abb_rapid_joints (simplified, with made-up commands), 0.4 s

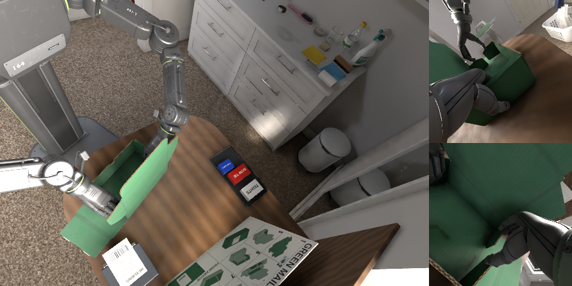R joints 95 50 -120 110 40 -46 77, 542 -188 73, 4 0 -100, 99 16 4, 56, tips 13 4 105, 18 75 105, 4 71 104, -11 77 102, -23 78 91. L joints 71 29 -94 74 119 -46 -66, 532 35 23, 0 -12 -99, 2 99 -12, 13, tips 12 -26 105, 17 -51 105, 3 -51 105, -11 -50 103, -23 -49 92. Torso joints 732. Base. Camera 797 -266 888, -11 51 -86, 82 54 22
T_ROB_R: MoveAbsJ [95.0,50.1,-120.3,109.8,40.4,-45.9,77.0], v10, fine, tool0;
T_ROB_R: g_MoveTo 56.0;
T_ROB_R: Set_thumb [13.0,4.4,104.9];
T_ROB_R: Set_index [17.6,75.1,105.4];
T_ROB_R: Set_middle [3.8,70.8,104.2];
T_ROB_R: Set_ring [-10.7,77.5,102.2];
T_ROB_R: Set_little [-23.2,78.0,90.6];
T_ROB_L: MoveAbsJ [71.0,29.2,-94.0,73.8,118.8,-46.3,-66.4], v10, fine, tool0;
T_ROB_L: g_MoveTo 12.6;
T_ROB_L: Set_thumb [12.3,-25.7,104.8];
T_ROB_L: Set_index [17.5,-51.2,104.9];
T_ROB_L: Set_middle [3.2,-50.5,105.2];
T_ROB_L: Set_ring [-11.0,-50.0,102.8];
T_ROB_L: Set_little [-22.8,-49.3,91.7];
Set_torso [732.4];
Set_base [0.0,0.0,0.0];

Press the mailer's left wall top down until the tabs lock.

T_ROB_R: MoveAbsJ [94.7,49.4,-120.9,108.5,42.5,-45.2,75.8], v20, fine, tool0;
T_ROB_R: g_MoveTo 63.4;
T_ROB_R: Set_thumb [13.0,2.0,104.9];
T_ROB_R: Set_index [17.6,76.8,105.4];
T_ROB_R: Set_middle [3.3,79.5,106.4];
T_ROB_R: Set_ring [-10.7,77.3,102.3];
T_ROB_R: Set_little [-23.2,78.0,90.8];
T_ROB_L: MoveAbsJ [71.0,28.9,-93.9,73.2,119.0,-46.5,-66.7], v10, fine, tool0;
T_ROB_L: g_MoveTo 0.0;
T_ROB_L: Set_thumb [15.9,-55.5,92.5];
T_ROB_L: Set_index [16.6,-37.1,99.0];
T_ROB_L: Set_middle [4.2,-42.3,101.2];
T_ROB_L: Set_ring [-10.2,-43.2,100.2];
T_ROB_L: Set_little [-22.8,-47.3,91.7];
Set_base [0.0,-0.1,0.0];
